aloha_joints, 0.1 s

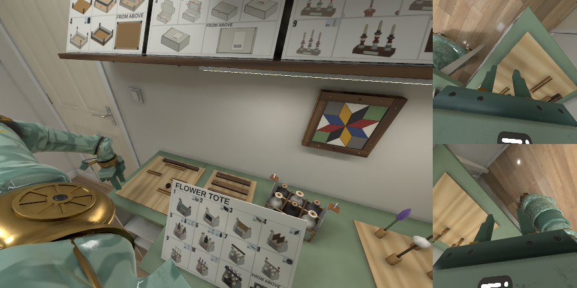R joints 70 96 -75 123 -124 97 -87, 313 -454 1040, 1 -2 -100, -100 8 -1, 48. L joints 60 105 -101 79 -83 58 -93, 169 702 926, 1 -1 -100, 67 74 0, 35. Torso joints 408. Base. Head 42 34. Camera 110 59 1463, 61 56 -56, 67 -74 0
[1.051, 1.834, -1.768, 1.373, -1.455, 1.007, -1.632, 0.32, 1.220, 1.673, -1.314, 2.147, -2.167, 1.698, -1.518, 0.44, 0.408, 0.000, 0.000, 0.000, 0.734, 0.594]

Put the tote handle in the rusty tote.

[1.051, 1.834, -1.767, 1.375, -1.456, 1.007, -1.629, 0.32, 1.219, 1.671, -1.313, 2.145, -2.168, 1.700, -1.519, 0.44, 0.408, -0.004, 0.019, -0.121, 0.734, 0.594]
